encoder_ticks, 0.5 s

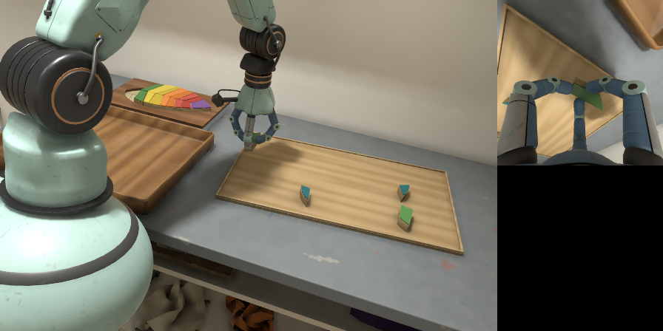R joints 21 30 112 5 31 -35, 409 -164 70, 0 0 -100, 98 17 0, 23, tips 0 -20 132, 17 9 133, -17 9 133. Torso joints 278. Base. Camera -535 -459 600, 82 25 -51, 35 -93 10
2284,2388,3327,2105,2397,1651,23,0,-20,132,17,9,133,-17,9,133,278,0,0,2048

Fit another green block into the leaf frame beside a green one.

2117,2369,3248,2065,2499,1915,8,0,-18,131,9,6,128,-9,8,129,278,0,0,2048
